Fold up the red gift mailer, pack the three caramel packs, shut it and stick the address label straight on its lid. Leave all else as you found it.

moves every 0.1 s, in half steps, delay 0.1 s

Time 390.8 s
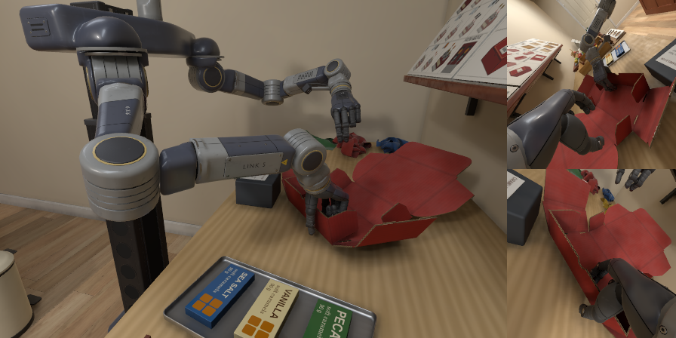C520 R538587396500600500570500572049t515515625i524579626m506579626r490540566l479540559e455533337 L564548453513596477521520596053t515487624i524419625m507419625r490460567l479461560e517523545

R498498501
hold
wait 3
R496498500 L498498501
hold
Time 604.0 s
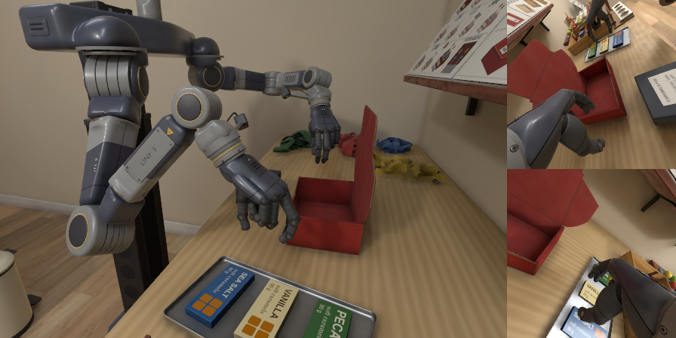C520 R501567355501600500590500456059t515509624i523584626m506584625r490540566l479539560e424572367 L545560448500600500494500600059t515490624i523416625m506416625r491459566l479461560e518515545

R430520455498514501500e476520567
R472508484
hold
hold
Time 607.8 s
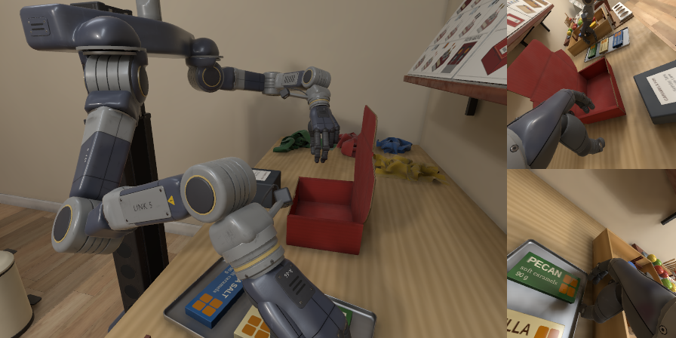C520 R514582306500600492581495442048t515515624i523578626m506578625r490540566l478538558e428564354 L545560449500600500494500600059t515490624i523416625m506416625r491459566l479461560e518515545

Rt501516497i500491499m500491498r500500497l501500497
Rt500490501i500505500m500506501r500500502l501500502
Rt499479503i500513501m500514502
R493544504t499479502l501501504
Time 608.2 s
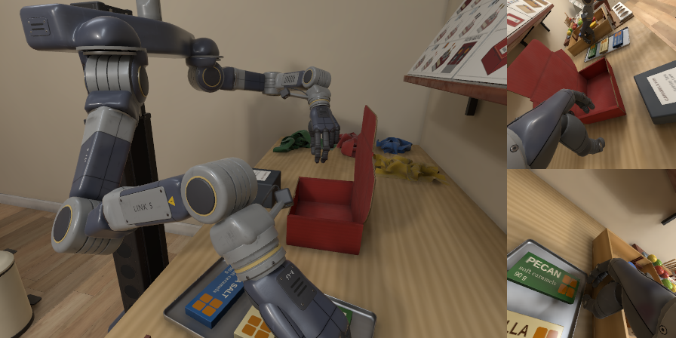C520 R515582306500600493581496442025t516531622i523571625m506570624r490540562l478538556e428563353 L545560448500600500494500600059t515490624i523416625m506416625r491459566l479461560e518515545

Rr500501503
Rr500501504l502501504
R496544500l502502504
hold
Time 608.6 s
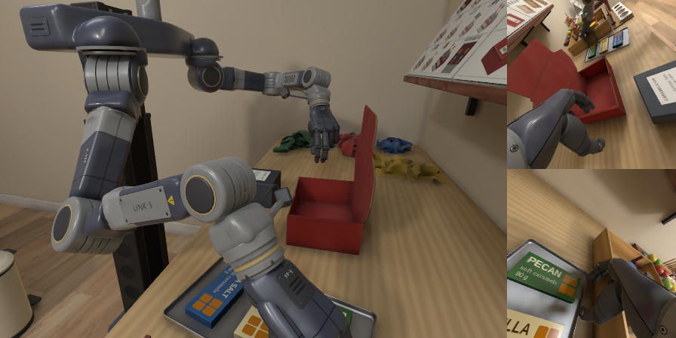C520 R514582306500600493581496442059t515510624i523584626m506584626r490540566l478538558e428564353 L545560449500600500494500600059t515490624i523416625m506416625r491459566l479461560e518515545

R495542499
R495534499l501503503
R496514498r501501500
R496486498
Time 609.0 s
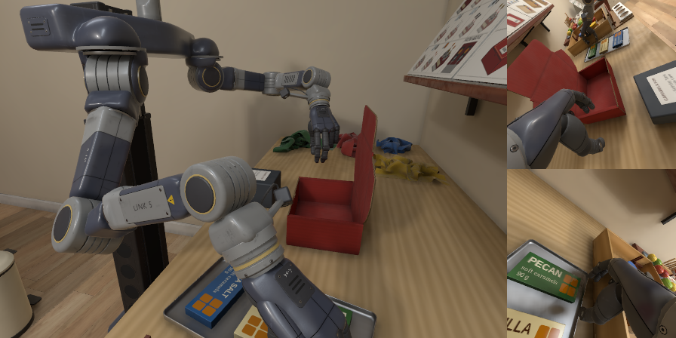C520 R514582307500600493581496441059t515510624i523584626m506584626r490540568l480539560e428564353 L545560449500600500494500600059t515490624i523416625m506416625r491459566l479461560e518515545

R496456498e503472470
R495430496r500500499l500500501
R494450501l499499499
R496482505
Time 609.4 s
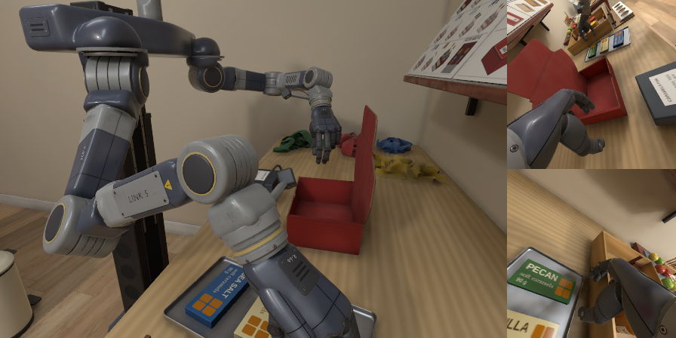C520 R514574306499600499581500441059t515510624i523584626m506584626r491541568l480541562e429559348 L546560447500600501494499600059t515490624i523416625m506416625r491459566l479461560e518515545

hold
Rl500499499
Rl500499499
Rl500499499
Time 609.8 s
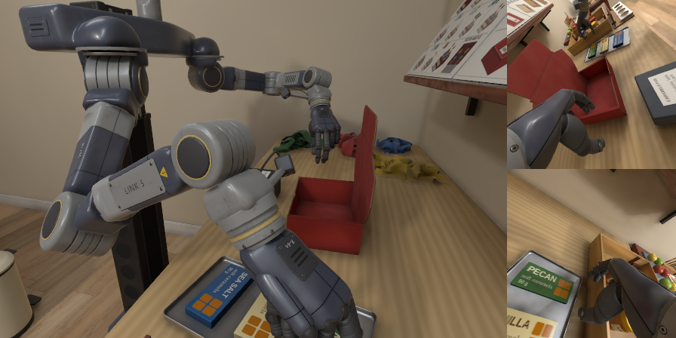C520 R514572306499600500581501441059t515510624i523584626m506584626r491540567l479540561e430558347 L545560448500600500494500600059t515490624i523416625m506416625r491459566l479461560e518515545

R503516501499490498500
R508548498499476498500
R507566496500474500500
R502560499
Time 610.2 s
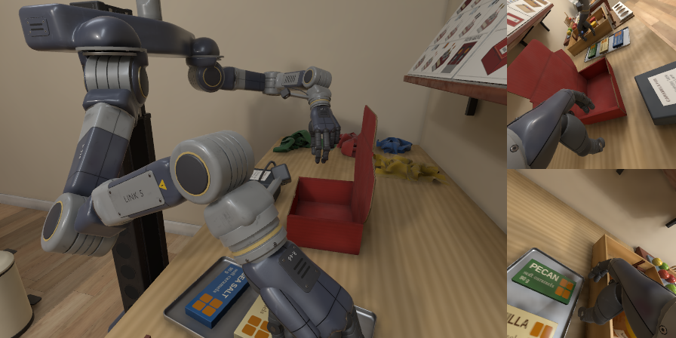C520 R515577306500600500586500449059t515510624i523584626m506584626r491540567l479539560e429559349 L545560448500600500494500600059t515490624i523416625m506416625r491459566l479461560e518515545

R497548499500498500500
R496548500
R496552500r499500500
R494554501
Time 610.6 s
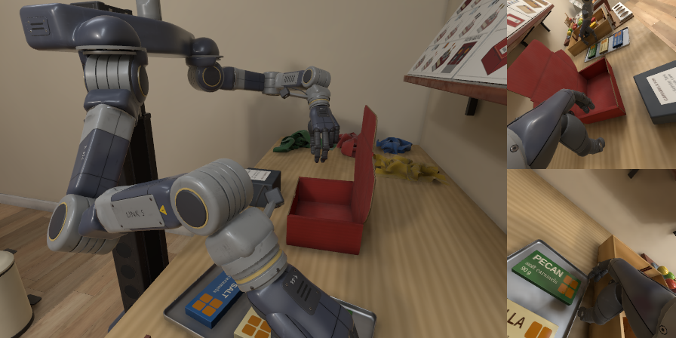C520 R516582305502600495589496455059t515509624i523584626m506584626r490540566l478539560e428562351 L545560449501600500494500600059t515490624i523416625m506416625r491459566l479461560e518515545

Rl501501500
hold
hold
Rt500506500i500496500m500495500l501500501
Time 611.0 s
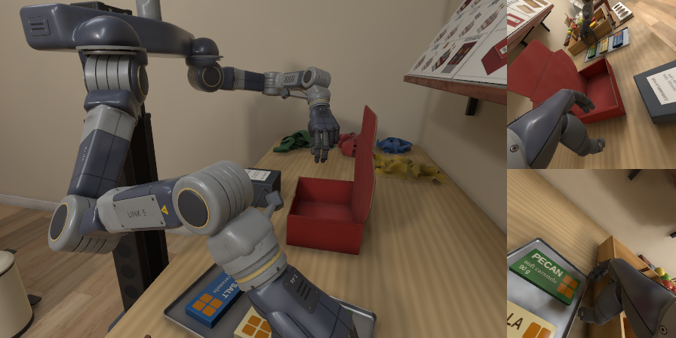C520 R516582305502600492589495455059t515509624i523584626m506584626r490540566l478539559e428562352 L545560449500600500494500600059t515490624i523416625m506416625r491459566l479461560e518515545

hold
Ri500496500m500495500
Rt500504500i500495500m500495500
Rt500502500i500499500m500498500
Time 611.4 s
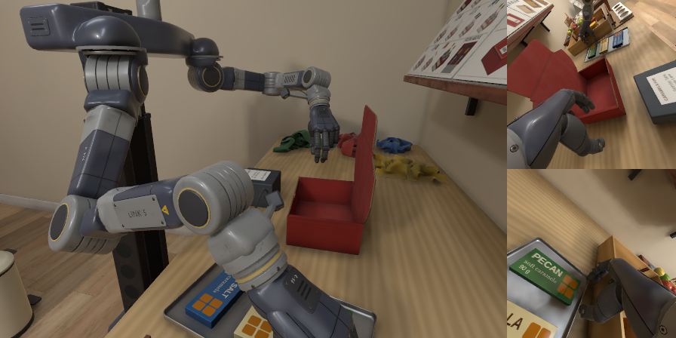C520 R516582305502600491589495455050t515515624i523580626m506580626r490540566l479539559e428562352 L545560449500600500494500600059t515490624i523416625m506416625r491459566l479461560e518515545

Rt500507499i500496499m500496499r500501498l500501499
Rt501514498i500493499m500493498r501500497l501500498
Rt501517497i500491499m500491498l501500497
Rt500496501i500500501m500501501r500500502l501500502
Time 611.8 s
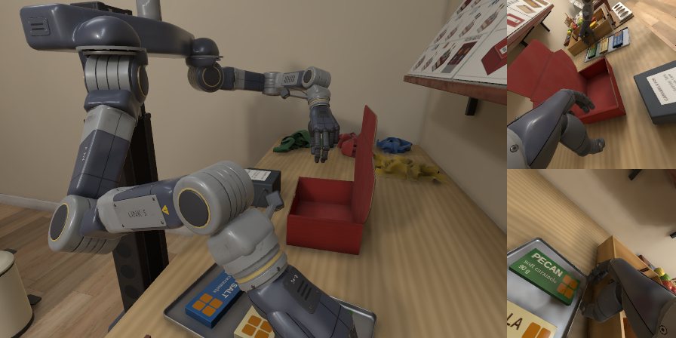C520 R516582305502600491589495455038t515522624i523575625m506574625r490540565l478539558e428562352 L545560449500600500494500600059t515490624i523416625m506416625r491459566l479461560e518515545

Ri500504501
Rr500500503
Rr500500502l501501502
Rr500500501l501501502
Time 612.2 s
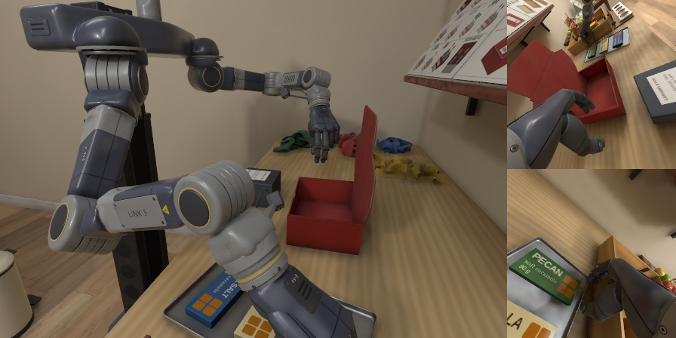C520 R516582305501600491589495455041t515519624i523575626m506575626r490540566l479539559e428562352 L545560449500600500494500600059t515490624i523416625m506416625r491459566l479461560e518515545

hold
hold
Rt500493500i500507500m500508500r500500499
R494550501t500492500i500508500m500509500
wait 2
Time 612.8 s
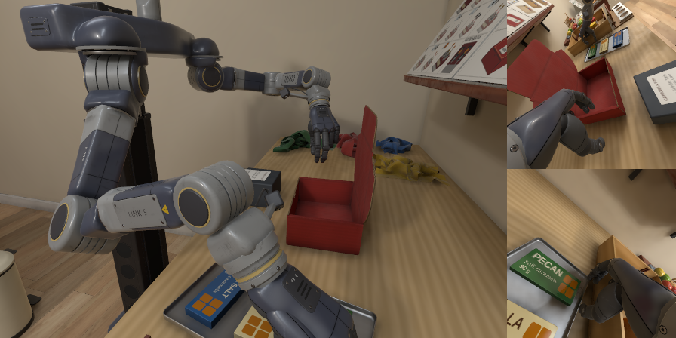C520 R516582305502600491589495455053t515513625i523581626m506581626r490540567l479539560e428562352 L545560449500600500494500600059t515490624i523416625m506416625r491459566l479461560e518515545

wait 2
R492548502
R492546502
R494530501
R494506501
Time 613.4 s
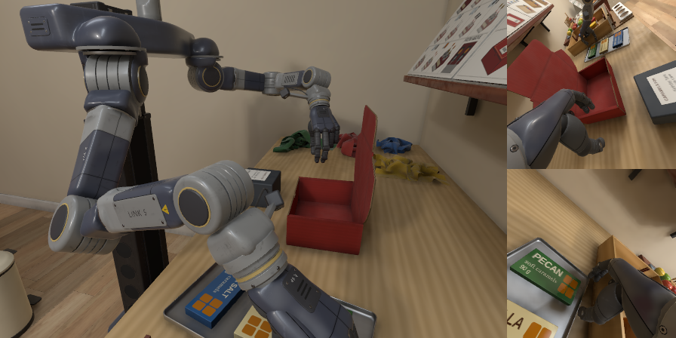C520 R516582305501600492589495455059t515510625i523584626m506584626r490540566l479539560e428562352 L545560449500600500494500600059t515490624i523416625m506416625r491459566l479461560e518515545

R494474501e503478477
R495438499l500501501e506466466
R496430500l500500499e508468470
R497462506
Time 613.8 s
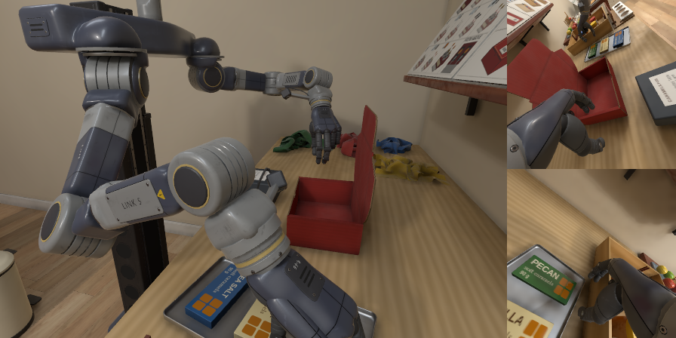C520 R516574305500600499589500454059t515510624i523584626m506584626r490540566l479540561e429558347 L546560447500600501494499600059t515490624i523416625m506416625r491459566l479461560e518515545

hold
hold
hold
hold
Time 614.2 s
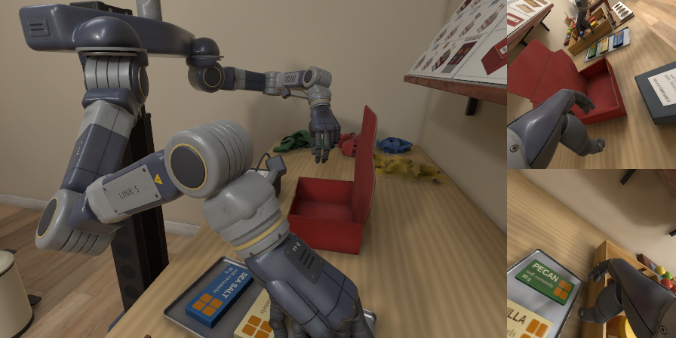C520 R515571306500600500589500454059t515510624i523584626m506584626r490540566l479539560e430556346 L545560448500600500494500600059t515490624i523416625m506416625r491459566l479461560e518515545

R496532500500504500500
R496564500500508500500
R497568502
R498552501
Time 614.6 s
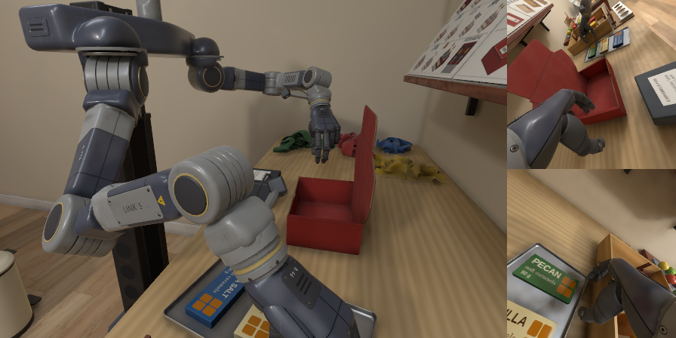C520 R515580306500600500587500451059t515510624i523584626m506584626r490540566l479539560e429560349 L545560448500600500494500600059t515490624i523416625m506416625r491459566l479461560e518515545

R495544499
R495552499
R495554499r500501501
hold
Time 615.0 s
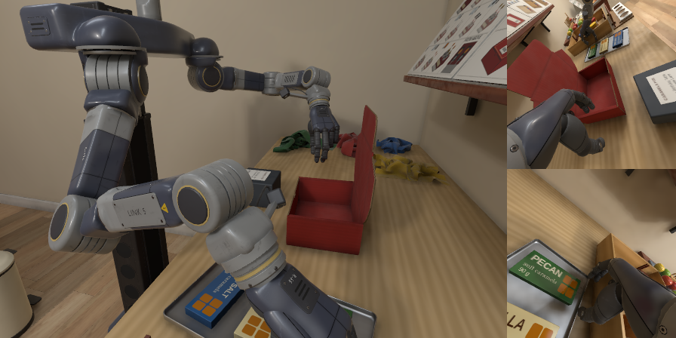C520 R516582305502600493587495451059t515510624i523584626m506584626r490540566l479539559e428562352 L545560449501600500494500600059t515490624i523416625m506416625r491459566l479461560e518515545

R494554501
Rl501500501
Rr500501501
hold
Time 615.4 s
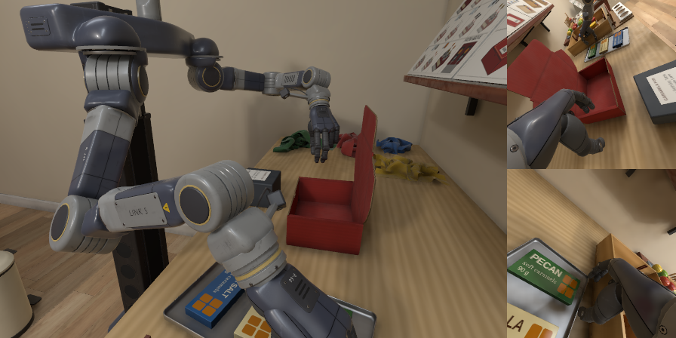C520 R516582305501600491587495451059t515510624i523584626m506584626r490540566l479539559e428563352 L545560449500600500494500600059t515490624i523416625m506416625r491459566l479461560e518515545

Rt500504500i500497500m500496500
Rt500505500i500496500m500495500
Rm500495500
Rt500504500i500495500m500495500
Rt500504500i500495500
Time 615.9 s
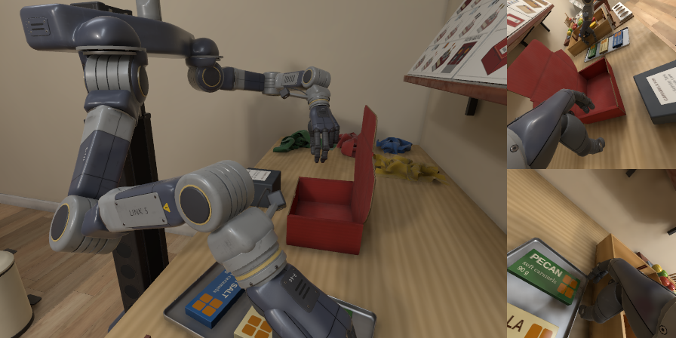C520 R516582305501600491587495451051t515514625i523580626m506580626r490540566l478539559e428563352 L545560449500600500494500600059t515490624i523416625m506416625r491459566l479461560e518515545

Ri500498499m500498499r500500499
Rt500509499i500495499m500495499r500500498l500501499
Rt501515498i500493499m500492498r500500497l501500497
Ri500493499r500500497
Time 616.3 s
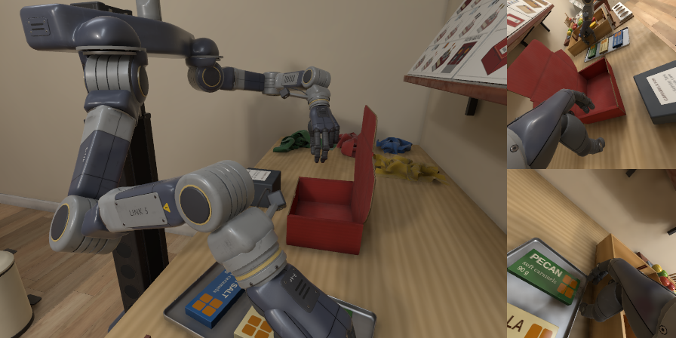C520 R516582305501600491587495451042t515518624i523576625m506576625r490540565l478539559e428563352 L545560449500600500494500600059t515490624i523416625m506416625r491459566l479461560e518515545

Rt499495501i500503501m500503501r500500502l501500502
Rt499489501
Ri500505501l501501504
Rr500501503
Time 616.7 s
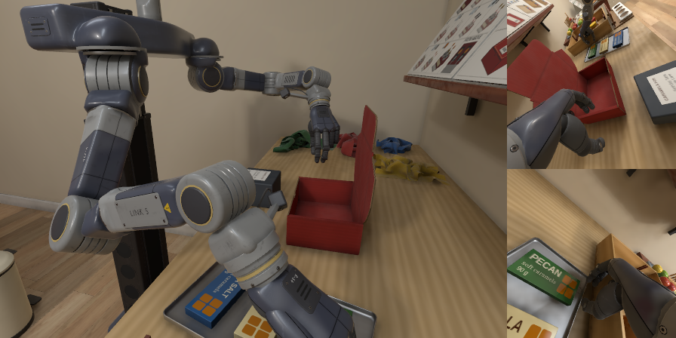C520 R516582305501600491587495452036t515523624i523574626m506574625r490540565l478538558e428563352 L545560449500600500494500600059t515490624i523416625m506416625r491459566l479461560e518515545

hold
Rl502501502
Rt500497501i500504500m500504500
R493550500t500492501i500509500m500508500
Rt500492500m500508500r501500500
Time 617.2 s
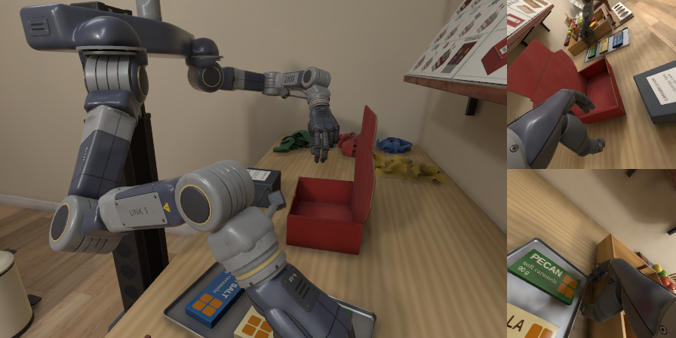C520 R516582305501600491587495451044t515517624i523576626m506576626r490540567l479539560e428563352 L545560449500600500494500600059t515490624i523416625m506416625r491459566l479461560e518515545

R493546500
R493540500l501501501
R493518500r500500499
R493492500e502484483
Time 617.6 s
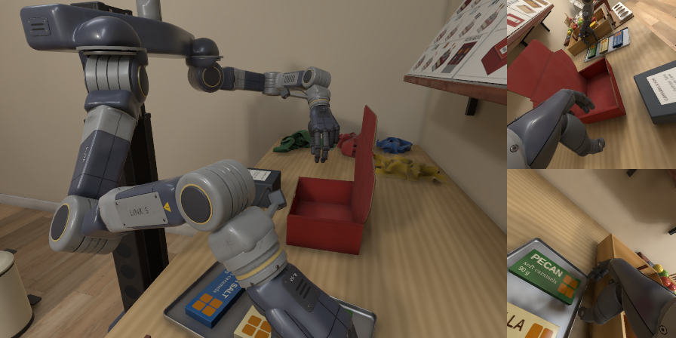C520 R516582305501600492587496452059t515510624i523584626m506584625r490540567l479539560e428563352 L545560449500600500494500600059t515490624i523416625m506416625r491459566l479461560e518515545

R494456497e503472473
R494426497e509466467
R494442501l500500499e508474477
hold
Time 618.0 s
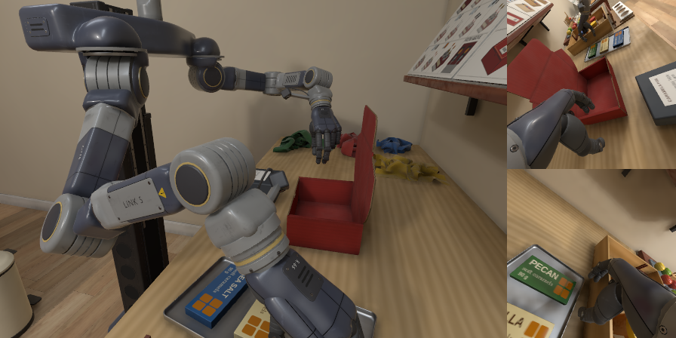C520 R515574305500600499587500451060t515509624i523584626m506584625r490540567l480540560e429558347 L546560447500600501494499600059t515490624i523416625m506416625r491459566l479461560e518515545

R499496503
R500500500500500500500
R500506500
R501534502500496500500
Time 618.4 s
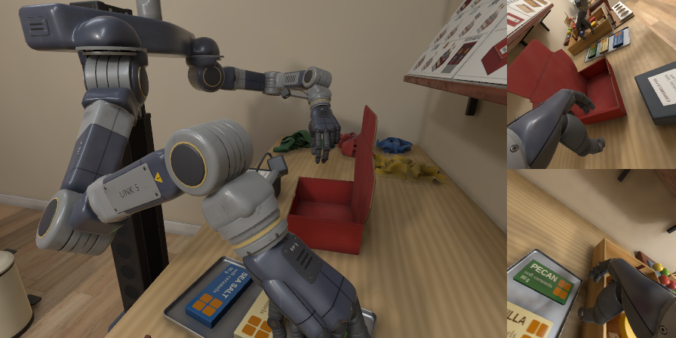C520 R515571305500600500587500451060t515509624i523584626m506584625r490540566l479540560e429557346 L545560448500600500494500600059t515490624i523416625m506416625r491459566l479461560e518515545

R501562502500494500500
R500564500500496500500
R498552501
R496544500
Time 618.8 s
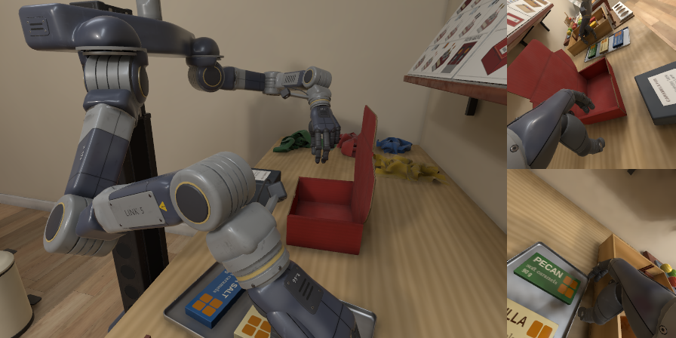C520 R516581306500600499589500454060t515509624i523584626m506584625r490540566l479539559e429560350 L545560448500600500494500600059t515490624i523416625m506416625r491459566l479461560e518515545

R496552500
R496554500
R494554501514500504500l500500501
Rr499501500
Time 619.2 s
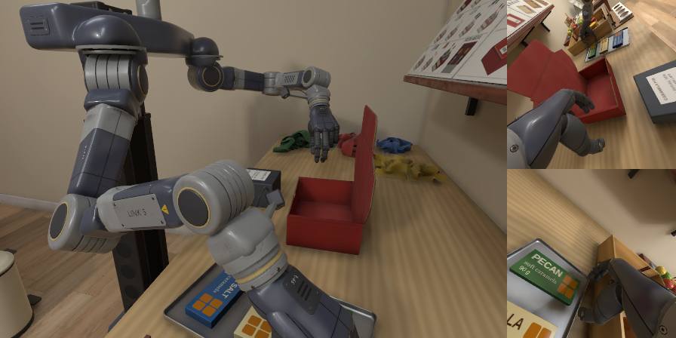C520 R516582305501600493589495454060t515509624i523584626m506584625r490540566l479539559e429562352 L545560449501600500494500600059t515490624i523416625m506416625r491459566l479461560e518515545

hold
hold
Rt500505500i500497500m500496500r500500501
Ri500496500m500495500
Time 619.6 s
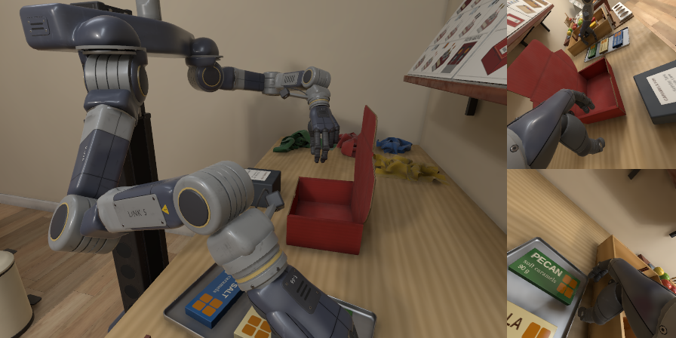C520 R516582305501600491589495454060t515509624i523584626m506584625r489541566l478539559e428562352 L545560449500600500494500600059t515490624i523416625m506416625r491459566l479461560e518515545

Rt500505500m500495500
Rt500504500i500496500m500495500
Rt500504500i500495500
Ri500498500r500500499l501500500
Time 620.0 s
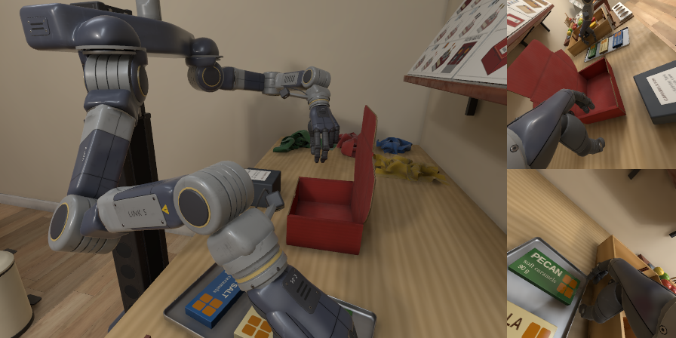C520 R516582305501600491589495454048t515515624i523579626m506578626r490540566l478539559e428562352 L545560449500600500494500600059t515490624i523416625m506416625r491459566l479461560e518515545

Rt500509499i500496499m500496499r500500498l501501499
Rt501515498i500493499m500492498r500500497l501500497
Rt500499500i500499500m501500500r500500501l501500501
Rm500503501r501500502l501500502
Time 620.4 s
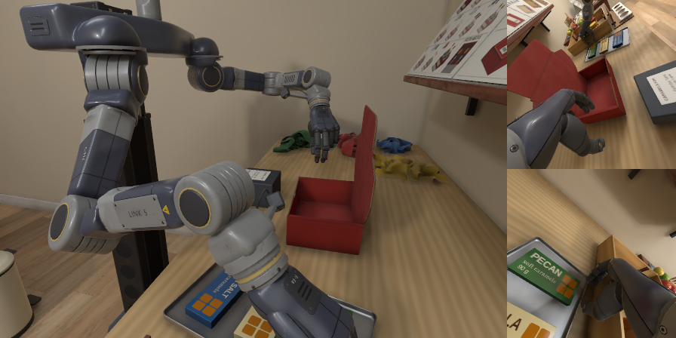C520 R516582305501600491589495454031t516526623i523573625m506571624r490540564l478539557e428562352 L545560449500600500494500600059t515490624i523416625m506416625r491459566l479461560e518515545

hold
Rr501501502l501501502
Rl501501502
Rl501501502
Rr500500501l501501502
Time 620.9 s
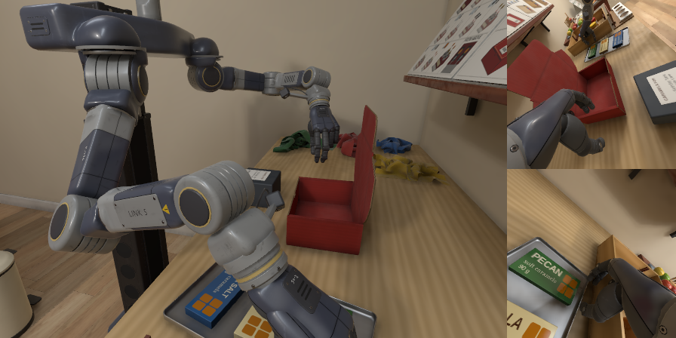C520 R516582305501600491589495454043t515518624i523576626m506576626r491540567l478539559e428562352 L545560449500600500494500600059t515490624i523416625m506416625r491459566l479461560e518515545

R494546501t500496500i500504500m500504500
R494526501t500492500i500508500m500508500l502501502
R495498503r499500500e502486483
R500470512
R504446523r499500499
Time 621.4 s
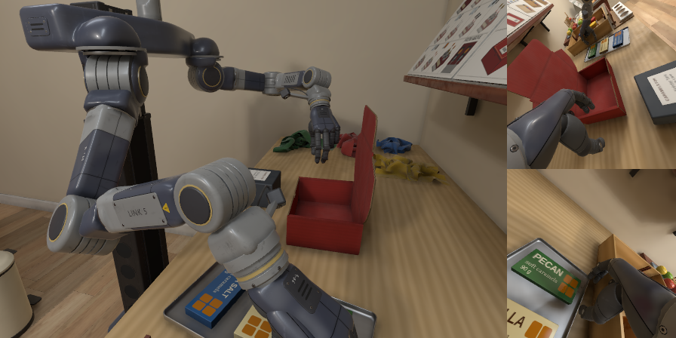C520 R516582306499600495589498454056t515512624i523582626m506582626r490540567l479539561e428561350 L545560448500600500494500600059t515490624i523416625m506416625r491459566l479461560e518515545

R516448547r500500499l500500499
R529472566
R537484571
R534488563e523496500
